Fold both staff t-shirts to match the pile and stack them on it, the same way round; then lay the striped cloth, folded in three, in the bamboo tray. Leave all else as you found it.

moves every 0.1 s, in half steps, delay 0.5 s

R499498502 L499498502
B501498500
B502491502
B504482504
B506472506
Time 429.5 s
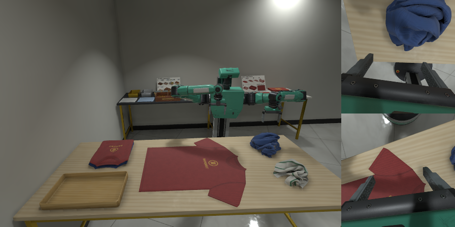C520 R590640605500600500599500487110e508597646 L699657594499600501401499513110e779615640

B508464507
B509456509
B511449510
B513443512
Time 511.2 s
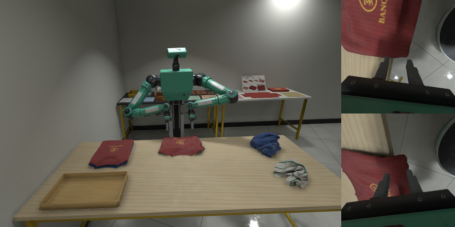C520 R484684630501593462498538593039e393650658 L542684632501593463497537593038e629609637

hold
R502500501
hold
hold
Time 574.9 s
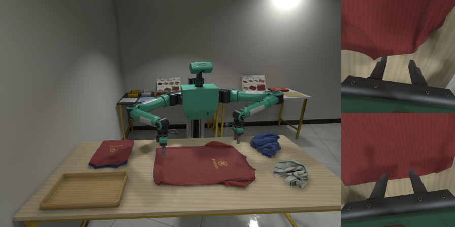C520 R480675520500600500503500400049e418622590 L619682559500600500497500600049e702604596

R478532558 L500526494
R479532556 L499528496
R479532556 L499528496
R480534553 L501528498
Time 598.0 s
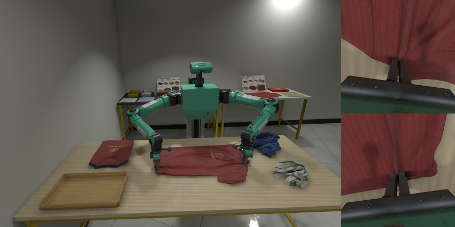C520 R469701513500600499503499400006e419631591 L621702518499600500497500600004e685614577

hold
hold
hold
R499484518 L502482517
R497460532 L502458532e517472515
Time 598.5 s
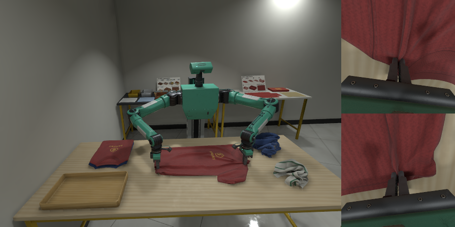C520 R469701513500600500503500400004e419631590 L621702518500600500497500600004e685614577

R497440543 L502438540
R496432545 L501434544
R499438543 L503440544
R499442541 L503444544
R498444545 L502446546
R497446549 L499448549
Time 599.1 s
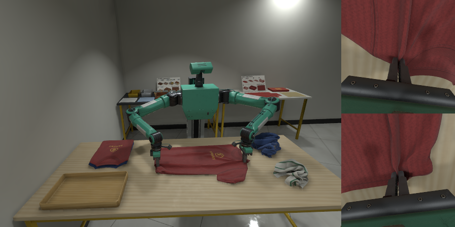C520 R469697517500600500503500400004e417629593 L621697521500600500497500600004e687612579

R499446551 L499448551e520476524
R499448551 L501448550e517474523
R499448551 L501450550e517476523
R501448550 L501450552e518478526
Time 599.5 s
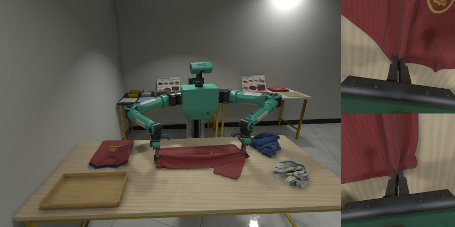C520 R468684526500600500503500400004e412625599 L621685530500600500497500600004e692606584

R499448549 L501448552
R499450551 L501450552
R499450551 L499450551
R499448551 L499450551
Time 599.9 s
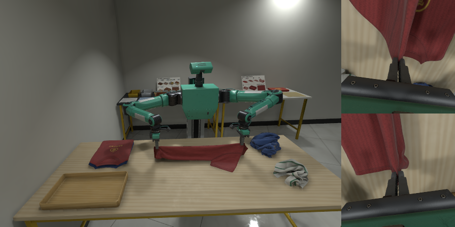C520 R468674536500600499503499400004e408621606 L621674540500600500497500600004e696601590

R499448551 L501450552
R501448552 L501450552
R501448552 L501450552
R499450551 L501450552e508478523
